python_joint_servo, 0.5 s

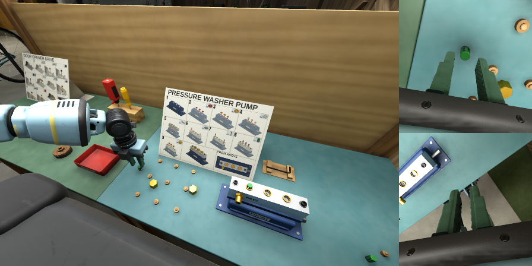R joints 129 63 -80 125 114 -107 91, 350 -282 320, 1 -1 -100, -42 -91 0, 13. L joints 119 71 -120 113 85 -69 52, 408 385 47, 0 -1 -100, 17 -98 1, 29. Torso joints 463. Base. Camera 155 28 546, 69 25 -68, 34 -94 0
right.servo_j([2.260, 1.103, -1.399, 2.182, 1.987, -1.870, 1.590])
right.gripper.move(0.013)
left.servo_j([2.072, 1.233, -2.102, 1.972, 1.479, -1.202, 0.913])
left.gripper.move(0.029)
torso.move(0.463)
base.move(0.000, 0.000, 0.000)

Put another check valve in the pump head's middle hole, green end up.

left.servo_j([2.023, 1.215, -2.111, 1.947, 1.452, -1.153, 0.918])
